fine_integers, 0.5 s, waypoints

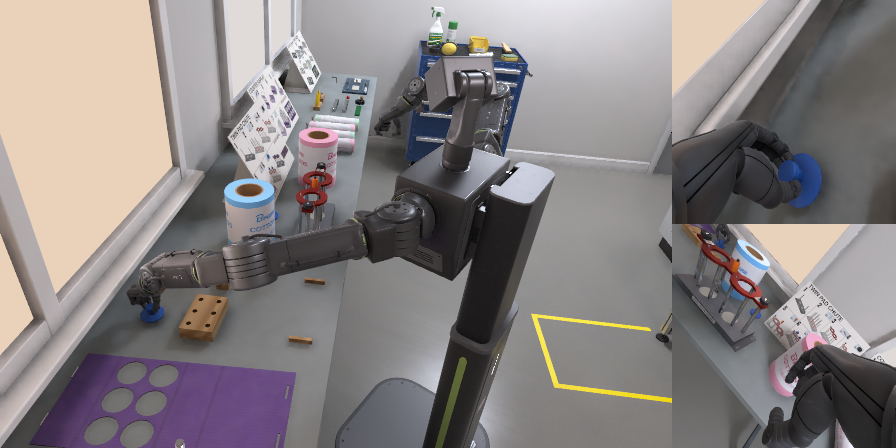R 503 -480 1046, 0 0 -100, 77 64 0, 20, tips 14 16 91, 14 61 91, 5 36 62, -9 33 56, -18 33 50. L 604 485 838, 0 0 -100, -100 0 0, 20, tips 13 -24 104, 20 -56 105, 5 -57 105, -8 -34 49, -18 -34 44. Base. Camera -307 982 1735, 48 -69 -55, -80 -60 5
50275,-47969,104626,-13280,-28466,-8,1991,1379,1645,9051,1393,6142,9129,538,3650,6230,-859,3344,5563,-1820,3285,4985,60435,48526,83819,-22206,22211,-26,1984,1274,-2416,10413,2037,-5634,10483,531,-5686,10533,-810,-3364,4930,-1808,-3444,4425,0,0,0

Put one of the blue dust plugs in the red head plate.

50230,-48056,104591,-13187,-28505,2,2045,1337,1570,9039,1345,6145,9098,540,3645,6084,-868,3405,5482,-1777,3198,4902,60024,45727,91819,-22218,22212,-38,459,1273,-3267,10212,1986,-5316,10401,526,-5287,10419,-859,-3507,4729,-1807,-3523,4300,-29,58,1
